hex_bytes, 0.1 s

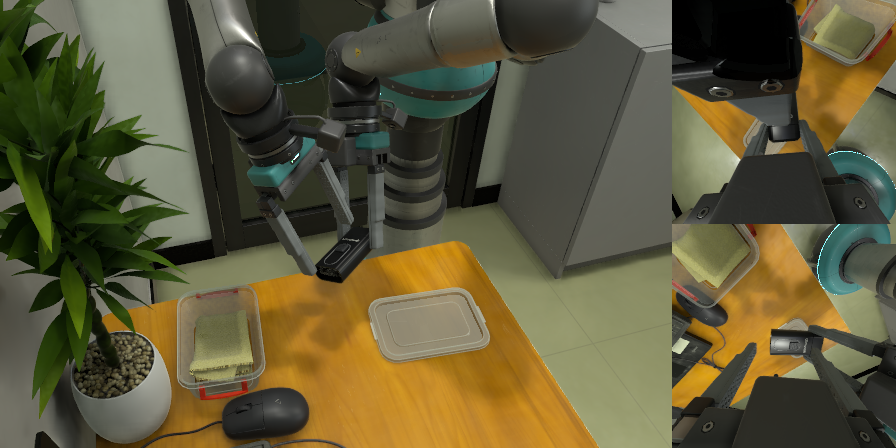R -11 518 541, 38 92 -8, 51 -14 85, 80. L 34 553 583, 5 85 -52, -77 37 53, 43. Camera 1440, 0 67 74, 100 0 0

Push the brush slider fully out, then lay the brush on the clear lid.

8037D285480080080000080080080080080080096C
